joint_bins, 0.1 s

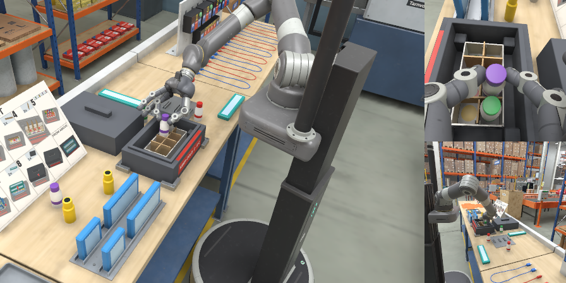R joints 56 68 60 126 -13 35 -27, 424 207 147, -16 81 -56, 97 22 4, 20, tips 0 -23 175, 30 95 176, 0 20 178, -30 95 176. Torso joints 904. Base. Camera -308 1117 965, 39 -69 -61, -81 -57 12

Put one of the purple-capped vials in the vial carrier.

125 124 127 129 128 124 131 8 128 128 128 128 128 128 128 128 128 128 128 128 128 128 128 128
